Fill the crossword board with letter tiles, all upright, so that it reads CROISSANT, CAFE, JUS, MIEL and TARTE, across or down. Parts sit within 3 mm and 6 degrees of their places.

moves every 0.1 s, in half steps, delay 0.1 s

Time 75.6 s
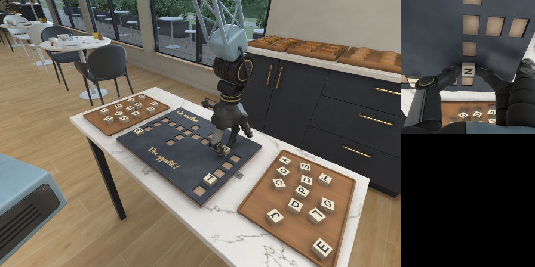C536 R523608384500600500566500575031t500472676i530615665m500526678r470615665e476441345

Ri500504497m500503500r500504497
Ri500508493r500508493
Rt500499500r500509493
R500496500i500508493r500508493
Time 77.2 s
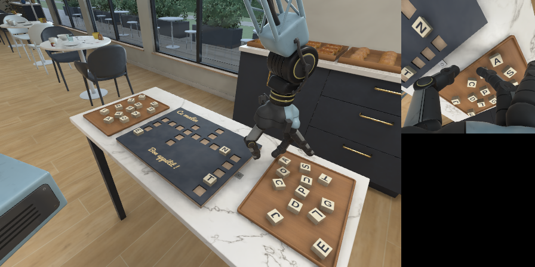C536 R555600366499600500600501508037t500469676i530625657m500529678r470624658e483443340

R598512443500566498500
R589514448500558498500
R572514459500548498500
R550512473500534498500
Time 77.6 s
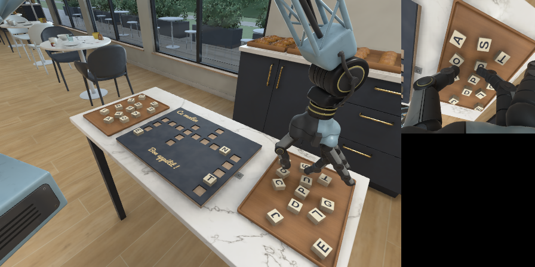C536 R576603355499600500593501463038t500469676i530625657m500529678r470624658e492453340

R532508482500520498500
R515504491500510498500
R504502497
R500500500
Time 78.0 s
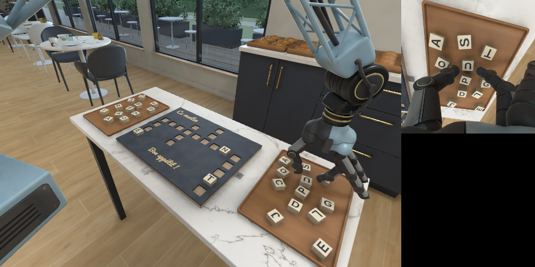C536 R582604352499600500587500450038t500469676i530625657m500529678r470624658e496458341

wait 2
R500508500
R500520500
R500526500
R500524500t500501500m500499500
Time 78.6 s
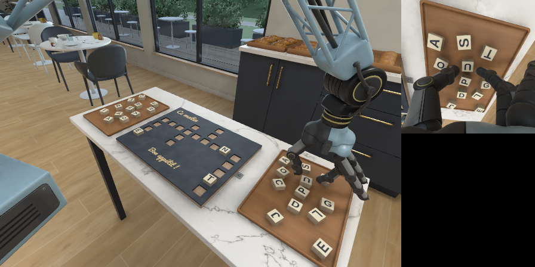C536 R582606351500600500587500450038t500469676i530625657m500529678r470624658e497459341

R500516500t500504500m500495500
R500510500t500505500m500494500
R500504500t500505500m500494500
Rt500505500m500494500
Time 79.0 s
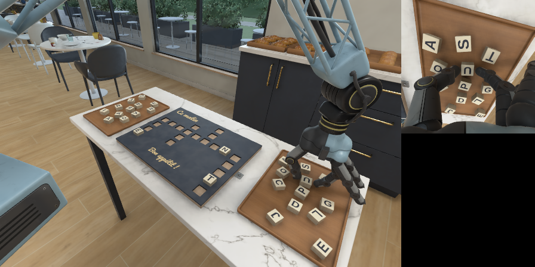C536 R582610351500600500587500450032t500471676i530625657m500526678r470624658e498462341

Rt500502500m500498500
Rt500502499i500497502m500496498r500499500
Ri500495504r500498502
R500496500i500494505r500498502
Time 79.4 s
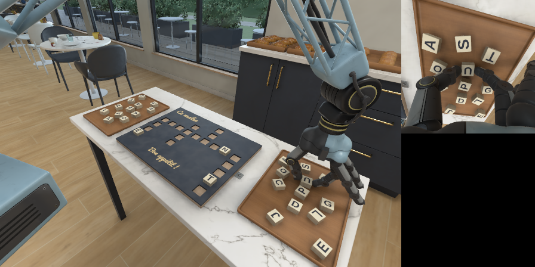C536 R582610351500600500587500450027t500473676i530623658m500523678r470622660e498462341

R498488500i500495505m500497499r500499500
R496476503500498500500i500495504r500499500
R493466505500492500500
R484464513500480500500i500499501r500496503
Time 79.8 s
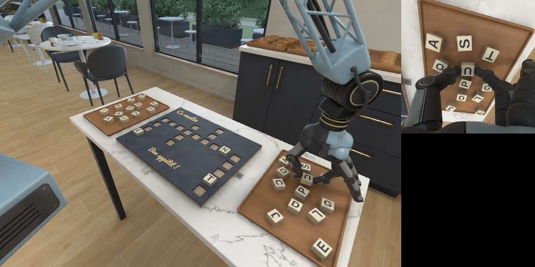C536 R581607352500600500587500451027t500473676i530617664m500523678r470619662e497460341

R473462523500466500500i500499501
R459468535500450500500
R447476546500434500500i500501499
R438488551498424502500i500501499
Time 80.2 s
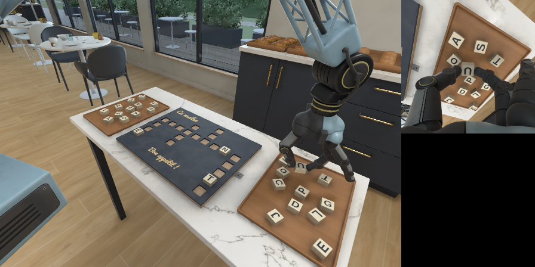C536 R575600358501600500598499479027t500473676i530615665m500523678r470615665e492453339

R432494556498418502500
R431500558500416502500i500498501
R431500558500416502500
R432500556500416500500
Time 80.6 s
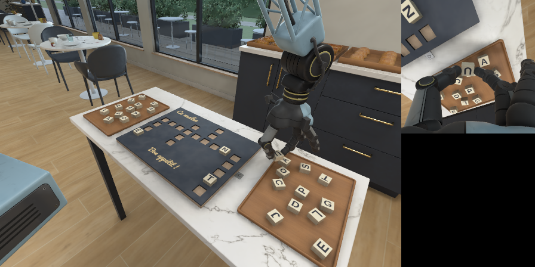C536 R560599369500600500592500539025t500474676i530616664m500522677r470615665e487446338

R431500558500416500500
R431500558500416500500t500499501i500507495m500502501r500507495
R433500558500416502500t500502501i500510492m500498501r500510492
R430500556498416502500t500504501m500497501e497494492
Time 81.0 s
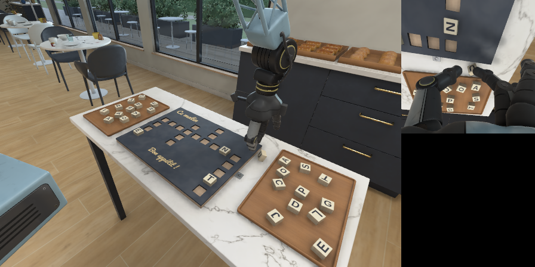C536 R545598382501600500550500586024t500474676i530618662m500521678r470619662e484442337

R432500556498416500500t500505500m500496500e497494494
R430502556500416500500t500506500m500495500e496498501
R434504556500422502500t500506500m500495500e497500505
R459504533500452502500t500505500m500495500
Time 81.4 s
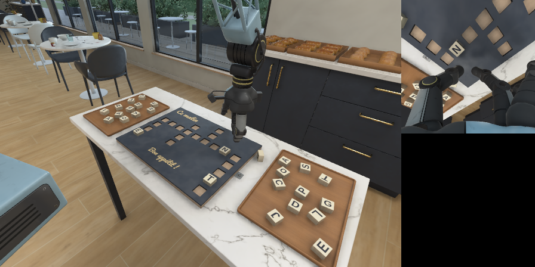C536 R531599394501600500490500599015t500479676i530624657m500517678r470622659e482441337

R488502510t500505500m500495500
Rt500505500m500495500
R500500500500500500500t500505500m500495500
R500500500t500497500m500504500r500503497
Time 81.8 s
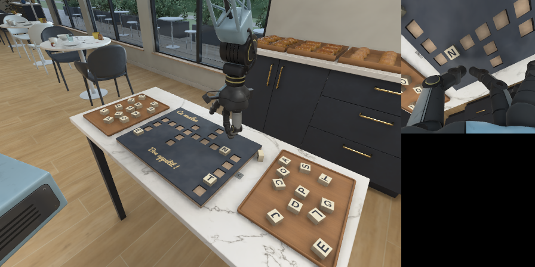C536 R527599396500600500476500597003t500485676i530624657m500511678r470622659e482441337

R509500494500504500500t500492500m500509500
R526500483500510500500t500489500m500513500r500504497
R544500472500514500500t500488500m500513500
R559500464500520500500t500488500m500512500r500503497
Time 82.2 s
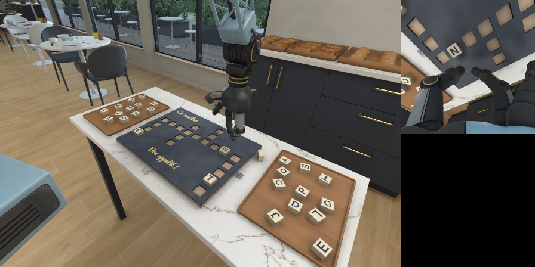C536 R531599394500600500479501598018t500478676i530624657m500519678r470623658e483442337

R577500452500526500500r500501499
R581504450502528500500
R576508455502526500500
R557512464500520500500
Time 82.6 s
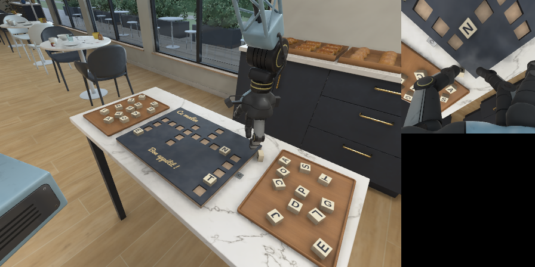C536 R546600385500600500498500600037t500469676i530624657m500529678r470625656e489444332

R537512478500514500500
R520508488500508500500
R509502494
hold
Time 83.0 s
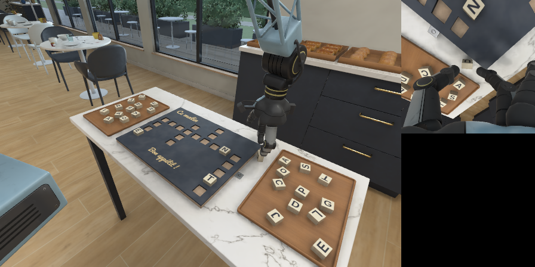C536 R554602381499600500507500600038t500468676i530624657m500529678r470625657e493448330

hold
R500506498500502498500
R502512498500506500500
R502518500500506500500
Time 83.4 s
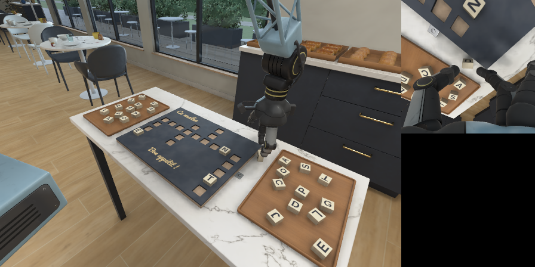C536 R554603380500600500508500600038t500468676i530624657m500529678r470625657e493448331

R502522500
R500524500
R500520500t500502500m500498500
R500514500t500506500m500495500
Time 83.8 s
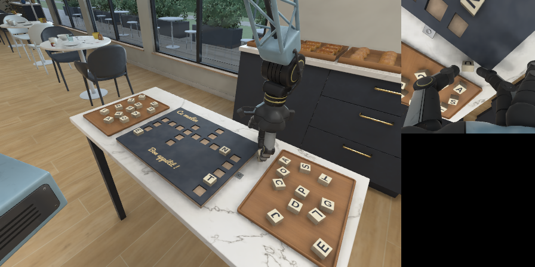C536 R554607380500600500510500599038t500468676i530624657m500529678r470625657e495451332

R498508500
Rt500506500m500495500
Rt500506500m500495500
Rt500501500m500499500
Rt500502499i500498502m500496499r500497502
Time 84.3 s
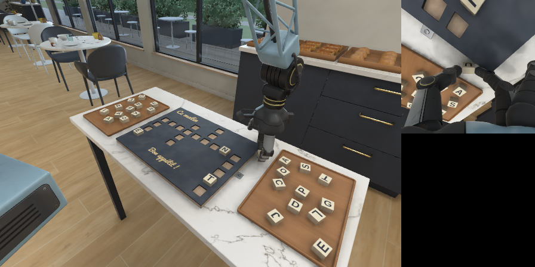C536 R554609380500600500510500599027t500474676i530624657m500525679r470625657e496452333

R500498502i500495505m500496498r500494505
R500494502t500504499i500493506m500494499r500493506
R500488500m500495499
R500478498i500497502r500495504
R500472500i500497502
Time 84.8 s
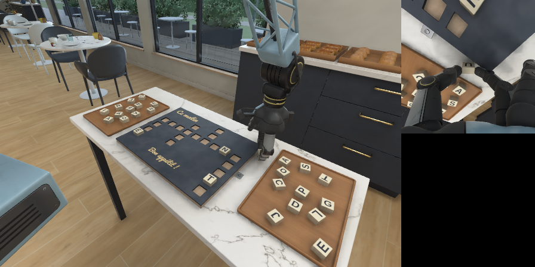C536 R554608380500600500510500599027t500474676i530618662m500524679r470619662e495451332

R500470500
R498470502500498500500
R493476507500488500500
R484484515500474500500
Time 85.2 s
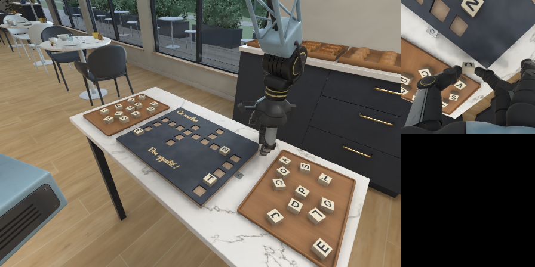C536 R554601381500600500510500600026t500475676i530616664m500524679r470616664e493448331

R476494524498456500500
R467500534498440500500
R457506544500426500500i500499501r500499501
R453508548500420502500
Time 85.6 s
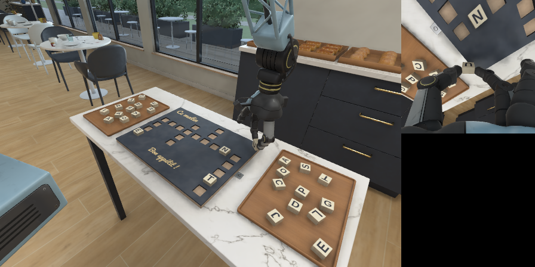C536 R550599384500600500486500599026t500475676i530616664m500524679r470616664e492447330

R459508545500428502500
R466510536500440500500
R476508524500458500500
R486504515502476500500
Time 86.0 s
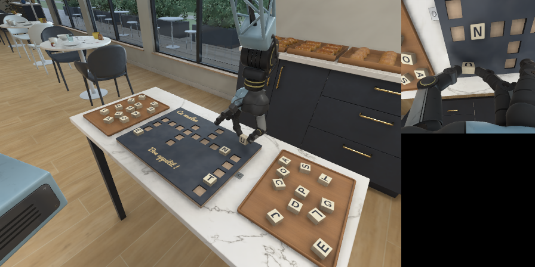C536 R541602395500600500432500574026t500475676i530615665m500524679r470615665e494448330

R495502507502490500500
hold
hold
R500504498
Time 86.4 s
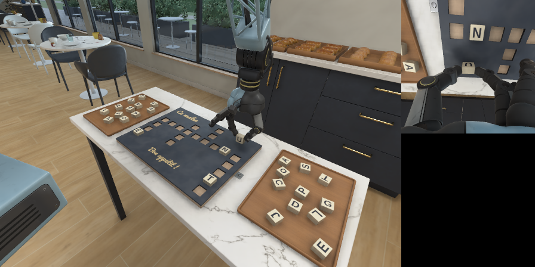C536 R539602397500600500424500565026t500475676i530615665m500524679r470615665e494449330

R500510498
R500510500
R500508500t500502500m500496499
Rt500501500m500499500
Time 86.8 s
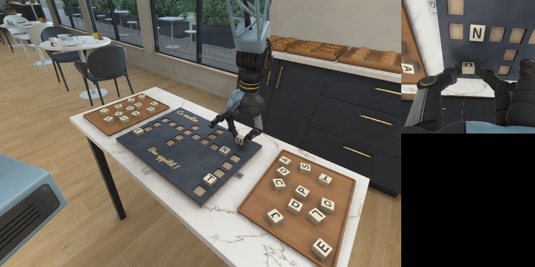C536 R539604397500600500424500565026t500475676i530615665m500524679r470615665e495450331

R498502500t500499500m500501500
hold
Rt500499500m500501500
Rt500499500m500501500
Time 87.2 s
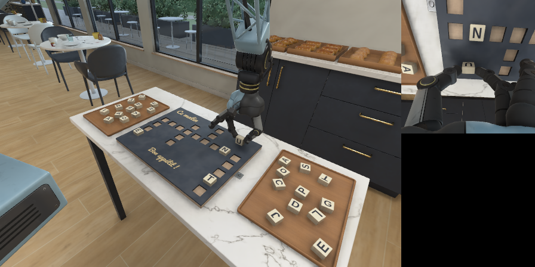C536 R539604397500600500424500566029t500474677i530615665m500525679r470615665e495450331

Rt500497500m500503500
Rt500494500i500503498m500505500r500503498
Rt500495499i500506495m500504499r500506495
Rt500497499i500507494m500502499r500507494
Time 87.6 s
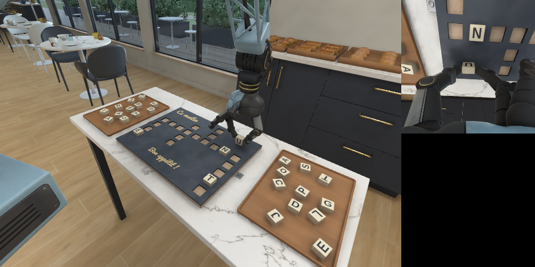C536 R539604397500600500424500566034t500471677i530616665m500528679r470615665e495450331

Ri500506495r500506494
Ri500505496r500505496
hold
Ri500501499r500502499
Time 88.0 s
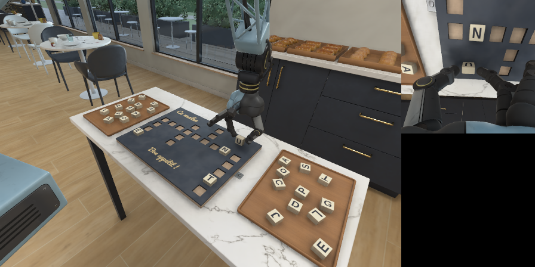C536 R539604397500600500424500565038t500468676i530624658m500530678r470623658e495450331

hold
hold
R500494500i500502498
R500488500
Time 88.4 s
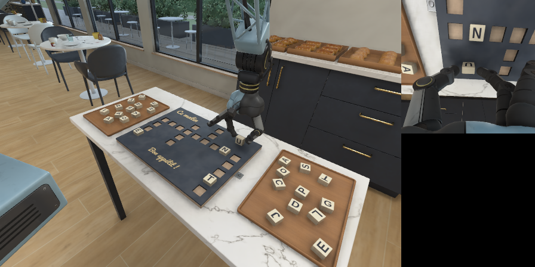C536 R539604397500600500424500566038t500468676i530623659m500530678r470624658e495450331

R500478500
R500472500
R500470500498504500500
R500472498496510503500
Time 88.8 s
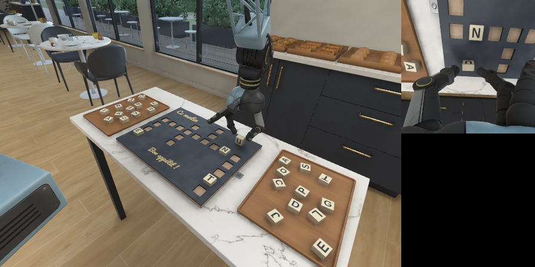C536 R539600397500600500424500565038t500468676i530623659m500530678r470623658e494448330

R500476498495524507500
R500482498494542511500
R500492498491560518500
R497500496492574522500
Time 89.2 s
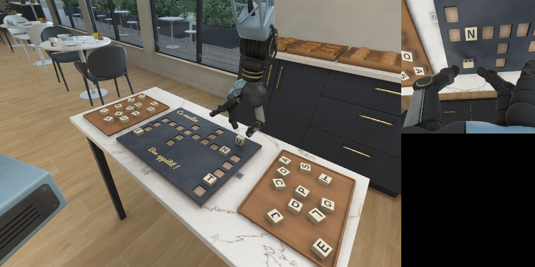C536 R538595396495600498437499578038t500468676i530623659m500530678r470623658e492446330

R499502492494584525500
R496500490499588529500
R496500490503590530500
R496502489507590529500
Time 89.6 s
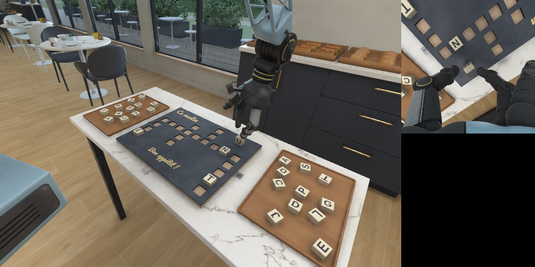C536 R537595395477597502493497600038t500468676i530623659m500530678r470623658e496451330

R494502489513590526500
R494502487518590523500
R492502487522588521500
R491502485523586516500
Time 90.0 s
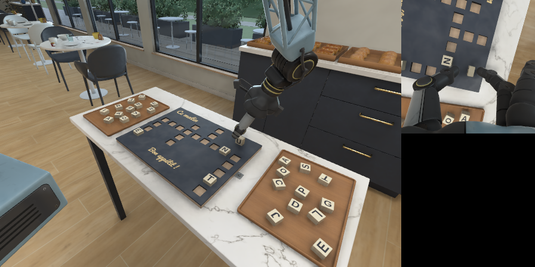C536 R536595394468590528557495582039t500468676i530623659m500530678r470623658e500450318

R492500487522574510500
R492500489519558507500
R493502493517550503500
R491504495515546504500
